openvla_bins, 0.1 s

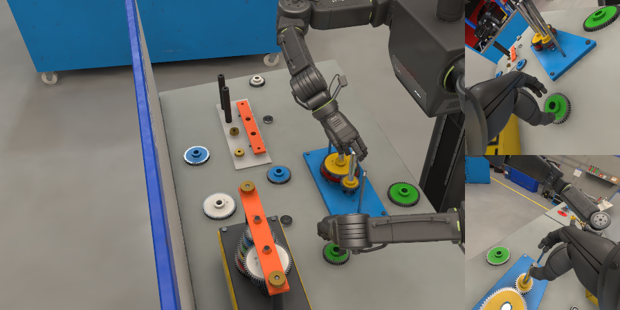R 302 -14 1218, 44 61 67, 36 56 -75, 40, tips 12 13 104, 20 65 105, 5 65 106, -8 34 53, -18 33 48. L 251 211 1190, 8 71 70, 21 67 -71, 40, tips 13 -13 104, 20 -65 105, 6 -66 105, -8 -34 56, -18 -33 50. Base. Camera 1047, -8 -71 -70

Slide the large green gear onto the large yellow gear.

142 136 136 127 121 131 127 128 128 128 128 128 128 128 128 128 128 128 129 128 128 128 128 128 128 128 128 128 127 128 128 128 128 128 128 128 128 128 128 128 128 128 128 128 128 128 128
